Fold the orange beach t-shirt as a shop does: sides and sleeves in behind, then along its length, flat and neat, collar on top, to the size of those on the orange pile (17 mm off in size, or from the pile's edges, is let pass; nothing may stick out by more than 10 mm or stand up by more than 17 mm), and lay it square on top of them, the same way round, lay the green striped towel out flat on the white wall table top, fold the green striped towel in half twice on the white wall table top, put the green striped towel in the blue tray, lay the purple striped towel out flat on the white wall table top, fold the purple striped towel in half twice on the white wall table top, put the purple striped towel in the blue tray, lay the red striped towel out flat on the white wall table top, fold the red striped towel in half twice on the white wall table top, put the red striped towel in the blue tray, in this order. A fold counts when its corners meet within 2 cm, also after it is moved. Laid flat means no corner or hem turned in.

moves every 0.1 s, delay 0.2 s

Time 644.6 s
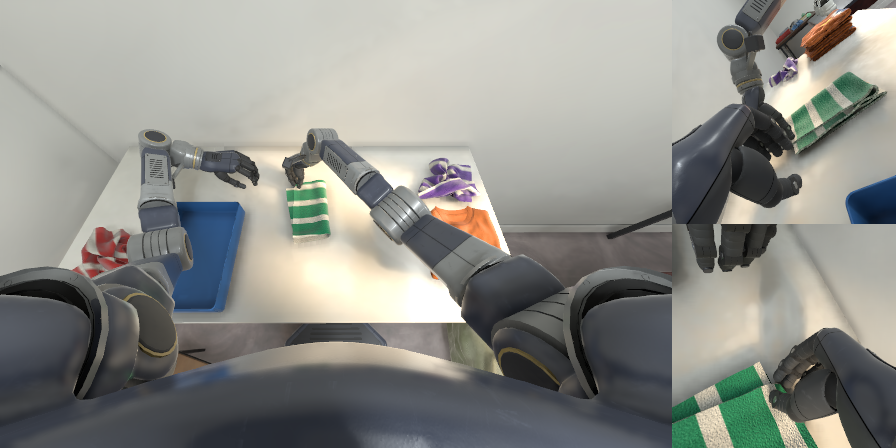C562 R466658376494598479428510568008t515535625i521559626m504558625r488559622l472560609e533595307 L432640363537593504408538491030t515476624i521431625m504431625r487430622l473428609e415605291 E500562

Rt500506500i500494500m500495500r500494500l501495500
Rt499507500i500493499m500495500r500494500l500495500
Rt499507499i500494498m500495499r500494500l500495500
Rt500506499i500497499m500499500l500496500
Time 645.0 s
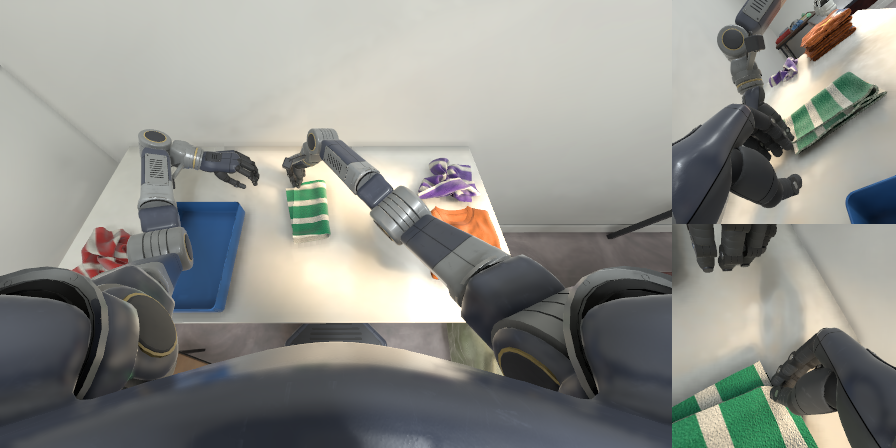C562 R466658376494598479428510568000t515540625i521552626m504552626r488552622l473554609e533595307 L432640363537593504408538491030t515476624i521431625m504431625r487430622l473428609e415605291 E500562

Rt501512496i500493497m500496498
R501498498t502520493i499490496m500495498
R503494497t503524491i498488495m500494497 L503501500500499500500
R506490496501501501500 L506503501
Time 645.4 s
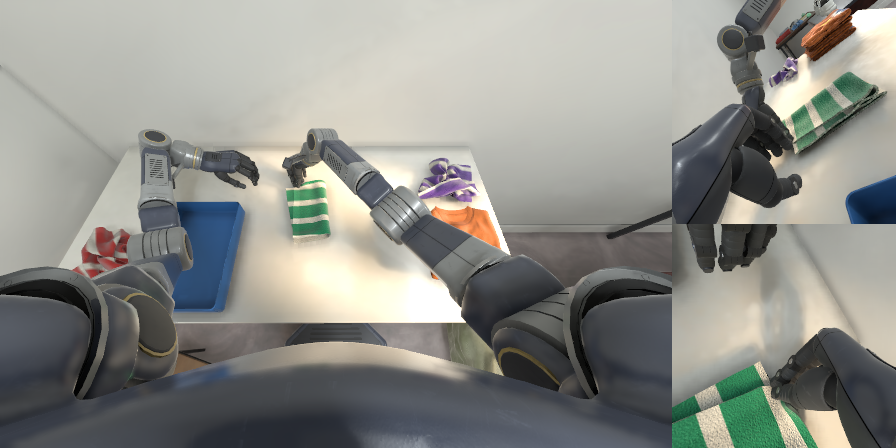C562 R466658376494598479428510568000t514541626i522549625m504548625r488547622l473549609e533595307 L432640363537593504408538491030t515476624i521431625m504431625r487430622l473428609e415605291 E500562

R509485494502501502500t504522492 L509505502500499501500
R512482492502500503500 L511506503500498501500
R514480490502500503500 L513508504500497500500
R516481489502501502500 L514509504501497500500
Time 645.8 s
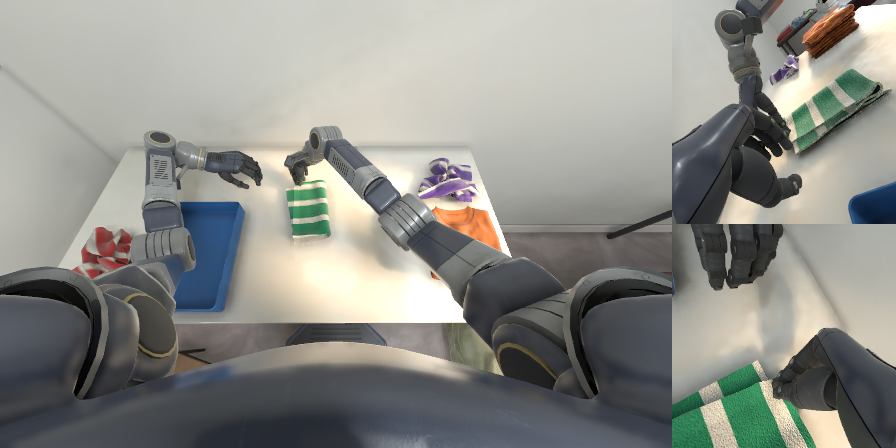C562 R468653375492598481428507569000t512542625i519549625m504547625r488547622l473549609e538599305 L435642364537593505408537489030t515476624i521431625m504431625r487430622l473428609e416606291 E500562

R518482487502501501500 L514509504501497500500
R520484487502500501500t503501499i502502501m500503501r500504500l500504500e520512492 L514509503500497500500
R521485486502500500500 L515510503500497500500
R522487485502500500500 L515510503500497500500
